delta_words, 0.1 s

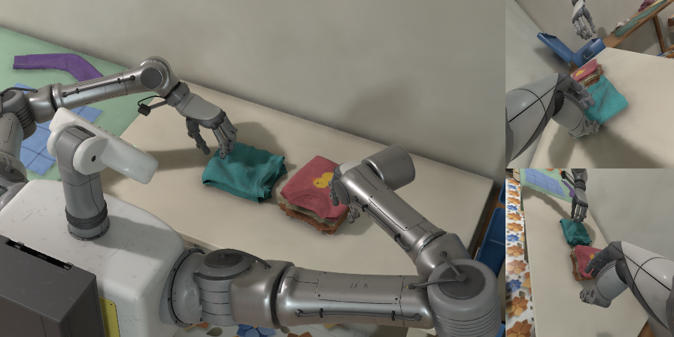R 220 1257 1191, 0 100 0, -33 0 94, 37, tips 14 24 134, 25 77 135, 6 78 135, -11 78 132. L -58 1370 1481, 26 96 -12, -87 29 40, 33, tips 15 -26 134, 25 -75 136, 7 -75 136, -11 -76 132. Base. Camera 2219, 2 69 72, 100 -2 0

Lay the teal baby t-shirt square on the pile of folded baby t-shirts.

R open 1t500500500i500500500m500500500r500500500 L down 8 open 1t500500500i500500500m500500500r500500500 B500500500
